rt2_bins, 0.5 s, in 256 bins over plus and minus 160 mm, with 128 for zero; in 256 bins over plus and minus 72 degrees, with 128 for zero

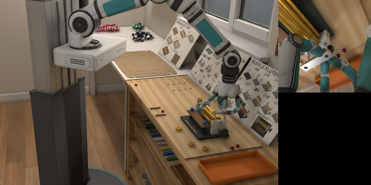R 688 121 124, 2 -3 -100, 62 -79 3, 17, tips 0 -17 131, 113 -37 129, 8 14 132, -9 14 132, -110 -35 132. Base. Camera 838 -1254 792, -35 85 -40, 92 39 3

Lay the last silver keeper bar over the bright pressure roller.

0 128 128 121 128 128 128 251 128 128 128 128 128 128 128 128 128 128 128 128 128 128 128 128 128 128
